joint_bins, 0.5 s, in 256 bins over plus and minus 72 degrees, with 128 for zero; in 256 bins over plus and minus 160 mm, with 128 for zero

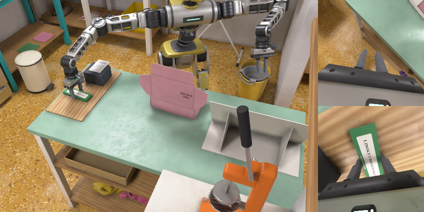R joints 111 95 -123 60 94 -78 -86, 263 -699 24, 0 0 -100, 77 -64 0, 54. L joints 122 75 -124 127 74 -66 53, 430 298 125, 44 -2 -90, -3 -100 0, 25. Torso joints 389. Base. Camera 1539 -475 1062, -71 13 -69, 20 98 -2

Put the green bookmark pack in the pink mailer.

134 133 151 137 111 103 133 102 128 128 128 128 128 128 128 58 128 128 128 128
